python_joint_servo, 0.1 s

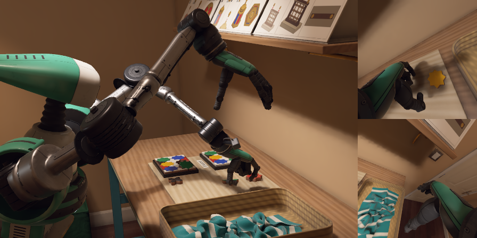R joints 134 24 -75 74 -100 99 -132, 585 -77 388, 0 0 -100, 100 0 0, 96, tips 15 -12 123, 21 106 124, 4 106 125, -13 107 122, -28 104 102. L joints -35 134 37 106 70 -61 98, 596 285 51, 1 0 -100, -82 -58 -1, 32, tips 15 -15 108, 16 -79 109, 7 -43 74, -10 -40 66, -21 -39 60. Torso joints 152. Base. Camera 534 -1268 636, -8 97 -23, 100 7 -6
right.servo_j([2.338, 0.420, -1.317, 1.292, -1.740, 1.731, -2.300])
right.gripper.move(0.096)
right.move_thumb(0.015, -0.012, 0.123)
right.move_index(0.021, 0.106, 0.124)
right.move_middle(0.004, 0.106, 0.125)
right.move_ring(-0.013, 0.107, 0.122)
right.move_little(-0.028, 0.104, 0.102)
left.servo_j([-0.612, 2.344, 0.638, 1.856, 1.224, -1.069, 1.709])
left.gripper.move(0.032)
left.move_thumb(0.015, -0.015, 0.108)
left.move_index(0.016, -0.079, 0.109)
left.move_middle(0.007, -0.043, 0.074)
left.move_ring(-0.010, -0.040, 0.066)
left.move_little(-0.021, -0.039, 0.060)
torso.move(0.152)
base.move(0.000, 0.000, 0.000)

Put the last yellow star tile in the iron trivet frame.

right.servo_j([2.342, 0.418, -1.316, 1.289, -1.739, 1.733, -2.300])
left.servo_j([-0.743, 2.403, 0.771, 1.761, 1.223, -1.112, 1.699])
left.move_thumb(0.016, -0.015, 0.108)
left.move_index(0.016, -0.080, 0.109)
left.move_little(-0.021, -0.039, 0.059)
torso.move(0.151)
